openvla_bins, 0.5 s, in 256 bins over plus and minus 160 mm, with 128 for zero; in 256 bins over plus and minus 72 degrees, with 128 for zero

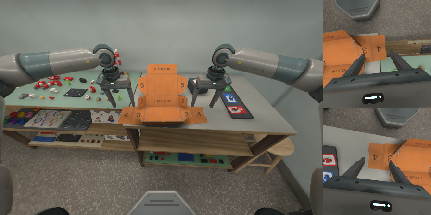R 223 -16 595, -5 71 70, -100 -6 -1, 93. L -208 -16 596, 4 71 70, -100 5 1, 94. Base. Head 0 45. Camera 498, 0 -71 -71

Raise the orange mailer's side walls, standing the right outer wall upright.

127 134 133 128 127 127 184 129 133 133 128 128 128 186 128 128 128 128 128
